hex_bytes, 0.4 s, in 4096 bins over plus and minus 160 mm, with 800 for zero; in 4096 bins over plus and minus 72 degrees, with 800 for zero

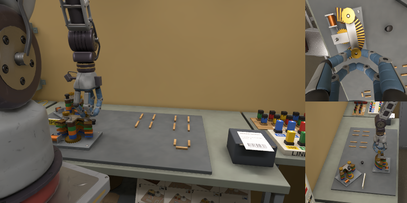R -223 269 702, 0 100 -1, 31 1 95, 19, tips 18 -17 146, 18 18 146, -18 6 142, -18 -6 142. Base. Camera 388, 0 31 95, 100 -1 0

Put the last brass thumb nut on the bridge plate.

85E750802802800DB1F74800800800800800800800800800800800800800800800
